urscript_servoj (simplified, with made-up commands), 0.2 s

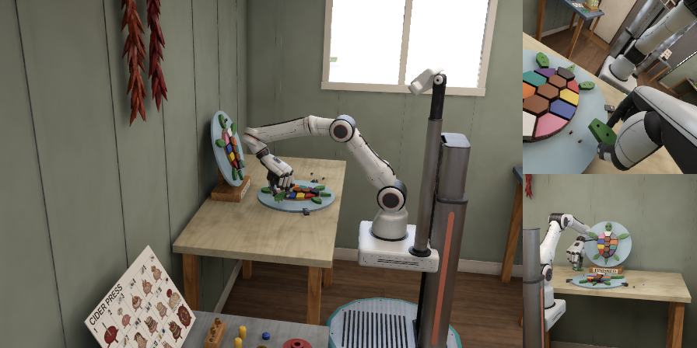R joints 8 33 73 -54 143 126, 553 -75 80, 0 2 -100, -98 18 0, 20, tips 22 39 176, 22 96 178, 9 64 89, -14 60 80, -31 59 72. Torso joints 377. Base. Camera 213 2207 1032, 17 -92 -35, -98 -19 1
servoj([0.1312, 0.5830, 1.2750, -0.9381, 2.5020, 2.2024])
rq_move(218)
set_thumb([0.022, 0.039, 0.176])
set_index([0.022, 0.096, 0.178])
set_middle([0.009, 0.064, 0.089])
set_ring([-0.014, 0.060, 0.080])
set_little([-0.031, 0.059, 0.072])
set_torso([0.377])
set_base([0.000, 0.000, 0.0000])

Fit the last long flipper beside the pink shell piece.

servoj([0.1729, 0.6359, 1.2220, -0.9780, 2.4951, 2.1591])
rq_move(247)
set_thumb([0.022, 0.054, 0.172])
set_index([0.024, 0.080, 0.174])
set_ring([-0.014, 0.060, 0.079])
set_little([-0.030, 0.059, 0.072])
set_base([0.000, 0.000, -0.0001])
